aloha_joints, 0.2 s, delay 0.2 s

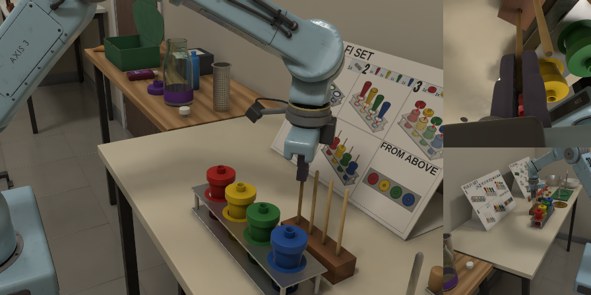R joints 23 36 -5 83 -16 72 -3, 574 -250 140, 0 0 -100, -72 -70 0, 4. Torso joints 455. Camera 155 -761 496, 42 80 -44, 89 -46 1
[0.394, 0.623, -0.093, 1.450, -0.287, 1.253, -0.047, 0.06, 0.455]

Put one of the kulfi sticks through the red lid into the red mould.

[0.380, 0.553, -0.102, 1.388, -0.349, 1.418, -0.092, 0.02, 0.455]
